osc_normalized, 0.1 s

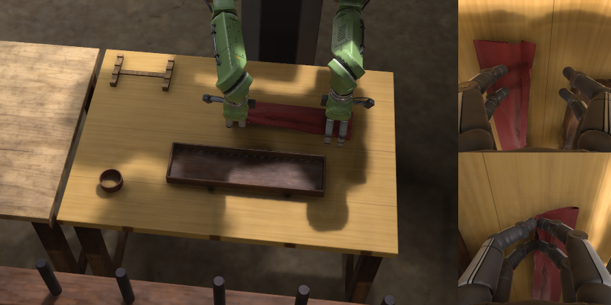R 477 -84 29, -27 0 -96, -96 0 27, 0, tips 19 -4 147, 18 11 148, -18 7 146, -18 -3 147. L 495 190 50, 0 0 -100, 100 -1 0, 78, tips 18 48 147, 18 -46 147, -18 -47 146, -18 47 147. Base. Camera 1654 54 1589, -56 -8 -83, -13 99 -1

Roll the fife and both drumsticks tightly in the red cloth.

[0.000, 0.000, 0.000, 0.000, 0.000, 0.000, 1.00, 0.000, 0.000, 0.000, 0.000, 0.000, 0.000, 0.000, 0.000, 0.000, 0.000, 0.000, 0.000, 0.000, 0.000, 0.000, 0.000, 0.000, 0.000, -0.24, 0.000, 0.000, 0.000, 0.000, 0.000, 0.000, 0.000, 0.000, 0.000, 0.000, 0.000, 0.000, 0.000, 0.000, 0.000]
